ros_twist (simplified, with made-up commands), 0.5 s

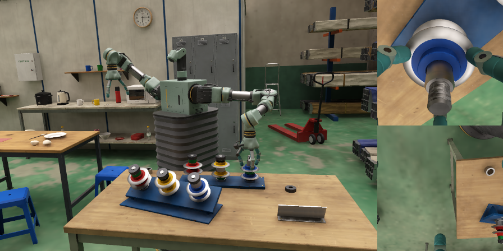R 373 -256 462, 0 0 -100, 0 100 0, 142, tips 0 -82 147, 71 41 147, -71 41 147. L 120 585 108, 0 0 -100, 30 -96 0, 72, tips 0 41 147, 39 -23 146, -39 -22 146. Base. Camera 1341 1415 647, -68 -70 -21, -71 70 -5

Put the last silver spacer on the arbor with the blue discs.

right_twist: {linear: {x: 0.000, y: 0.000, z: 0.000}, angular: {x: 0.00, y: 0.00, z: 0.00}}
right_gripper: {position: 0.142}
right_thumb: {thumb_x: 0.000, thumb_y: 0.000, thumb_z: 0.000}
right_index: {index_x: 0.000, index_y: 0.000, index_z: 0.000}
right_middle: {middle_x: 0.000, middle_y: 0.000, middle_z: 0.000}
left_twist: {linear: {x: 0.026, y: -0.033, z: 0.150}, angular: {x: 0.00, y: 0.00, z: 0.00}}
left_gripper: {position: 0.066}
left_thumb: {thumb_x: 0.000, thumb_y: 0.000, thumb_z: 0.000}
left_index: {index_x: -0.008, index_y: 0.006, index_z: 0.000}
left_middle: {middle_x: 0.009, middle_y: 0.005, middle_z: 0.000}
cmd_vel: {linear: {x: 0.000, y: 0.000}, angular: {z: 0.000}}
